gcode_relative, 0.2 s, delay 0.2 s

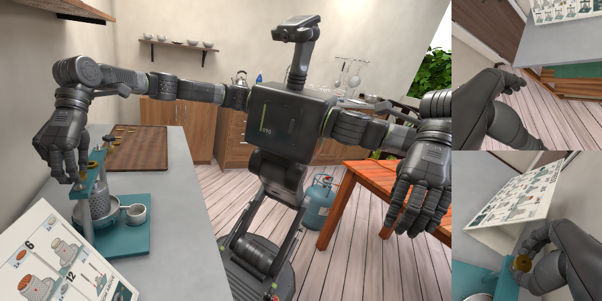R 681 -195 250, -1 3 -100, 75 67 1, 22, tips 16 26 124, 23 63 125, 6 64 125, -10 43 56, -22 42 51. L 345 367 294, 0 0 -100, -100 1 0, 96, tips 15 12 123, 21 -106 124, 4 -106 125, -13 -107 122, -28 -104 102. Base. Camera 835 276 535, -76 -50 -42, -59 80 13

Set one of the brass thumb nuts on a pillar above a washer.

T1 G91 G1 X-0.3 Y-0.2 Z-1.4 A0.0 B0.0 C0.0 S6.5
